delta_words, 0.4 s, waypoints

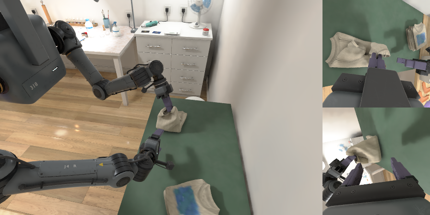R -17 618 442, 28 46 85, -14 89 -43, 81. L 38 573 601, 36 82 -45, -29 -36 -89, 5. Base. Camera 715, -1 69 73, 100 1 0

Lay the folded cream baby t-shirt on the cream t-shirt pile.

R right 15 down 8 away 42 tipaway 4 tipright 1 open 5 L right 8 down 3 away 25 tipnear 6 tipleft 4 close 3 B500500500
